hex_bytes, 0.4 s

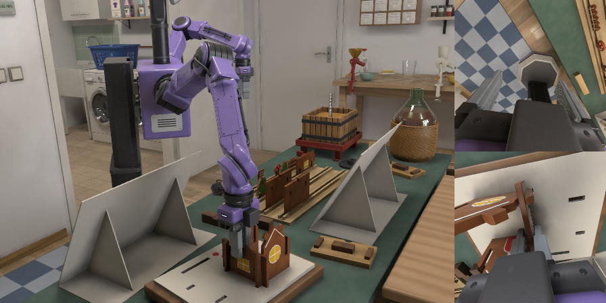R 10 521 902, 0 100 0, -69 0 -72, 17. L 58 315 1879, 0 100 -1, 19 -1 -98, 94. Camera 625, -1 29 96, 100 4 0

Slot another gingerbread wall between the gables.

7EA7BA4DC80080A7E1D26800800800800800800000
